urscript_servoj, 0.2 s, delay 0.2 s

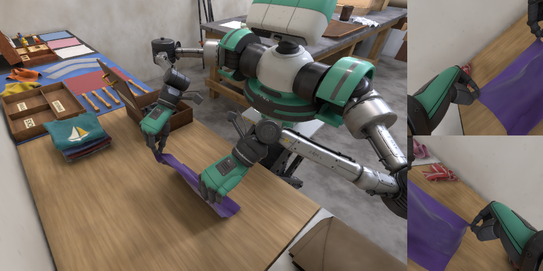R joints 97 54 -84 123 55 -71 66, 508 -100 158, 8 8 -99, 98 15 9, 0, tips 16 45 121, 17 54 123, 7 45 63, -10 43 56, -22 42 51. L joints 72 57 -58 126 52 -76 54, 503 128 157, 9 -9 -99, -98 18 -10, 0, tips 15 -41 124, 16 -53 124, 6 -45 62, -10 -43 56, -22 -42 51. Torso joints 224. Base. Camera 749 384 641, -51 -59 -63, -75 66 0
servoj([1.6869, 0.9436, -1.4704, 2.1482, 0.9648, -1.2416, 1.1532]) # right
rq_move(255) # right
set_thumb([0.016, 0.045, 0.121]) # right
set_index([0.017, 0.054, 0.123]) # right
set_middle([0.007, 0.045, 0.063]) # right
set_ring([-0.010, 0.043, 0.056]) # right
set_little([-0.022, 0.042, 0.051]) # right
servoj([1.2522, 0.9867, -1.0106, 2.1929, 0.8997, -1.3331, 0.9499]) # left
rq_move(255) # left
set_thumb([0.015, -0.041, 0.124]) # left
set_index([0.016, -0.053, 0.124]) # left
set_middle([0.006, -0.045, 0.062]) # left
set_ring([-0.010, -0.043, 0.056]) # left
set_little([-0.022, -0.042, 0.051]) # left
set_torso([0.224])
set_base([0.000, 0.000, 0.0000])

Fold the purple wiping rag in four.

servoj([1.7437, 0.9031, -1.4098, 2.0689, 1.0162, -1.2694, 1.0839]) # right
set_thumb([0.021, 0.079, 0.099]) # right
set_index([0.025, 0.018, 0.099]) # right
set_ring([-0.010, 0.043, 0.055]) # right
set_little([-0.021, 0.041, 0.052]) # right
servoj([1.3373, 0.9268, -0.9661, 2.1134, 0.9355, -1.3796, 0.8888]) # left
set_thumb([0.018, -0.061, 0.116]) # left
set_index([0.020, -0.035, 0.116]) # left
set_middle([0.006, -0.046, 0.062]) # left
set_ring([-0.010, -0.043, 0.055]) # left
set_little([-0.021, -0.042, 0.051]) # left
set_base([0.000, 0.000, 0.0002])
